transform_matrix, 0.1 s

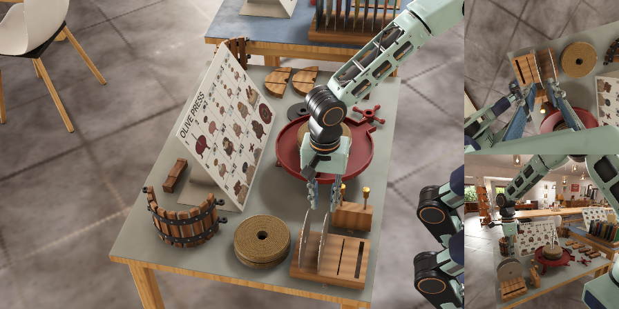R 438 346 206, 0 1 -100, 100 -1 0, 30. Base. Camera 307 1280 1274, 25 -68 -69, -96 -26 -9
matrix: 0.009 1.000 -0.004 0.438 1.000 -0.009 0.006 0.346 0.006 -0.004 -1.000 0.206; gripper: 0.030
base: 0.000 0.000 0.000

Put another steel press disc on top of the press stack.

matrix: 0.010 1.000 -0.005 0.436 1.000 -0.010 0.004 0.364 0.004 -0.005 -1.000 0.198
